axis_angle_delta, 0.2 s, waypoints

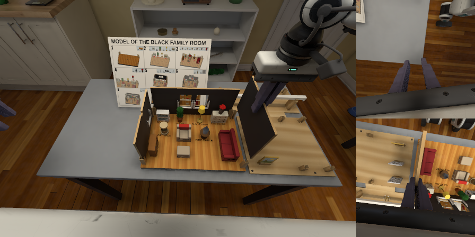R 439 -226 220, 0 -1 -100, 0 100 -1, 6. L 330 410 286, 0 0 -100, -97 -23 0, 30. Base. Head 2 54. Camera 143 3 563, 59 2 -81, 3 -100 0

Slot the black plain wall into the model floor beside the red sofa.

right position: 0.0 0.4 -1.2; rotation: 0.90 -0.43 0.02 0.4; gripper: 0.0
left position: 0.0 -0.1 0.1
base: 0.0 0.0 0.0
